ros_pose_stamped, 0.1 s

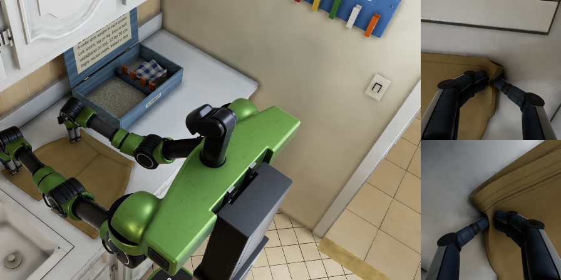R 744 -120 16, -6 3 -100, -93 35 7, 10, tips 0 -13 142, 12 15 144, -12 14 145. L 794 150 15, -7 0 -100, 100 6 -7, 11, tips 0 13 143, 12 -15 145, -12 -15 145. Base. Camera -259 630 1539, 28 -58 -77, -79 -59 15
right_pose: {position: {x: 0.7445, y: -0.1198, z: 0.0156}, orientation: {x: 0.568, y: -0.823, z: -0.029, w: 0.019}}
right_gripper: {position: 0.0098}
right_thumb: {thumb_x: 0.0000, thumb_y: -0.0128, thumb_z: 0.1421}
right_index: {index_x: 0.0115, index_y: 0.0147, index_z: 0.1442}
right_middle: {middle_x: -0.0115, middle_y: 0.0135, middle_z: 0.1445}
left_pose: {position: {x: 0.7944, y: 0.1499, z: 0.0152}, orientation: {x: -0.686, y: -0.727, z: 0.025, w: 0.028}}
left_gripper: {position: 0.0112}
left_thumb: {thumb_x: 0.0000, thumb_y: 0.0132, thumb_z: 0.1425}
left_index: {index_x: 0.0115, index_y: -0.0150, index_z: 0.1447}
left_middle: {middle_x: -0.0115, middle_y: -0.0153, middle_z: 0.1447}
base: {forward: 0.0000, left: 0.0000, turn_left: 0.000}

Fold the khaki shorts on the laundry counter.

right_pose: {position: {x: 0.7426, y: -0.1192, z: 0.0138}, orientation: {x: 0.568, y: -0.823, z: -0.028, w: 0.019}}
right_gripper: {position: 0.0055}
right_thumb: {thumb_x: 0.0000, thumb_y: -0.0111, thumb_z: 0.1424}
right_index: {index_x: 0.0115, index_y: 0.0117, index_z: 0.1442}
right_middle: {middle_x: -0.0115, middle_y: 0.0111, middle_z: 0.1446}
left_pose: {position: {x: 0.7926, y: 0.1506, z: 0.0123}, orientation: {x: -0.686, y: -0.727, z: 0.025, w: 0.028}}
left_gripper: {position: 0.0055}
left_thumb: {thumb_x: 0.0000, thumb_y: 0.0108, thumb_z: 0.1417}
left_index: {index_x: 0.0115, index_y: -0.0119, index_z: 0.1438}
left_middle: {middle_x: -0.0115, middle_y: -0.0121, middle_z: 0.1438}
base: {forward: 0.0000, left: -0.0002, turn_left: 0.000}
